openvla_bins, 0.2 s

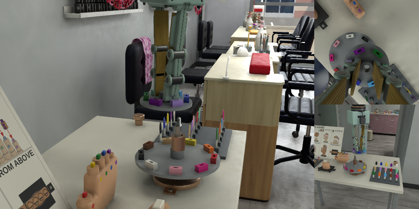R 19 -37 749, -4 95 30, -46 -28 84, 29. Camera 1215, 2 -96 -28

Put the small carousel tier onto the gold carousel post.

142 138 113 129 94 118 0
